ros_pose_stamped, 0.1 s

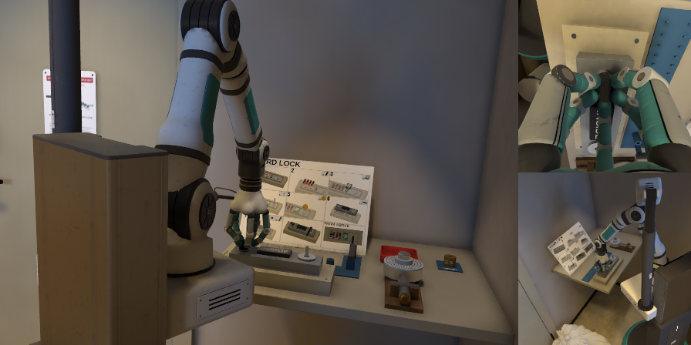R 436 206 97, 2 5 -100, 95 -32 0, 21, tips 0 -21 145, 21 -5 145, 9 13 145, -11 15 144, -15 -6 144. Base. Camera -437 -701 528, 70 69 -19, 71 -70 5
pose: {position: {x: 0.4364, y: 0.2060, z: 0.0974}, orientation: {x: -0.811, y: -0.585, z: -0.024, w: 0.015}}
gripper: {position: 0.0213}
thumb: {thumb_x: 0.0000, thumb_y: -0.0211, thumb_z: 0.1448}
index: {index_x: 0.0214, index_y: -0.0053, index_z: 0.1453}
middle: {middle_x: 0.0095, middle_y: 0.0125, middle_z: 0.1447}
ring: {ring_x: -0.0113, ring_y: 0.0154, ring_z: 0.1441}
little: {little_x: -0.0152, little_y: -0.0056, little_z: 0.1444}
base: {forward: 0.0000, left: 0.0000, turn_left: 0.000}

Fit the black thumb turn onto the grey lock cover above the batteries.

pose: {position: {x: 0.4363, y: 0.2056, z: 0.0988}, orientation: {x: -0.811, y: -0.585, z: -0.024, w: 0.014}}
gripper: {position: 0.0463}
thumb: {thumb_x: 0.0000, thumb_y: -0.0297, thumb_z: 0.1467}
index: {index_x: 0.0283, index_y: -0.0096, index_z: 0.1465}
middle: {middle_x: 0.0175, middle_y: 0.0240, middle_z: 0.1460}
ring: {ring_x: -0.0175, ring_y: 0.0238, ring_z: 0.1468}
little: {little_x: -0.0286, little_y: -0.0089, little_z: 0.1461}
base: {forward: 0.0000, left: -0.0002, turn_left: 0.000}
